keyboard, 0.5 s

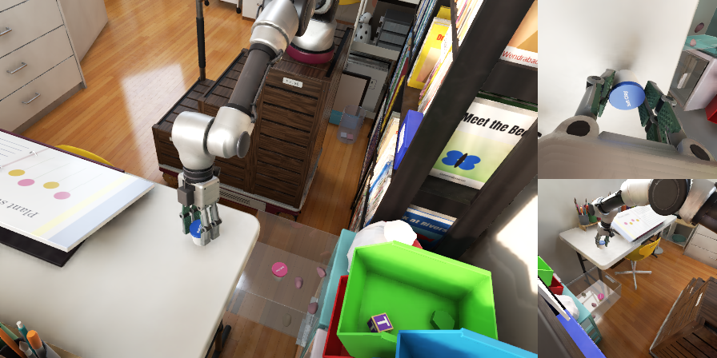R -96 712 490, 3 96 -29, 76 -21 -61, 50. Camera 1492, 7 73 68, 100 -9 0

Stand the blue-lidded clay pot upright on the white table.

> f1 w1 x12
